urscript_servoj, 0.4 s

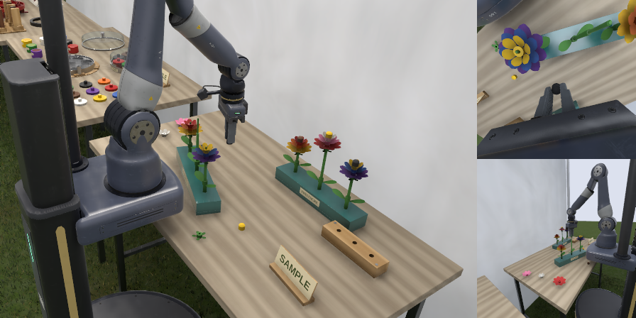R joints -1 18 116 1 46 16, 368 6 204, 1 1 -100, 28 96 1, 17. Torso joints 550. Base. Camera -359 -1013 876, 52 69 -51, 82 -57 6
servoj([-0.0124, 0.3090, 2.0217, 0.0102, 0.7988, 0.2870])
rq_move(215)
set_torso([0.550])
set_base([0.000, 0.000, 0.0000])

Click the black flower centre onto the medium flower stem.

servoj([0.0913, 0.0833, 2.1568, 0.0078, 0.8955, 0.2263])
rq_move(255)
set_base([0.000, 0.000, 0.0001])
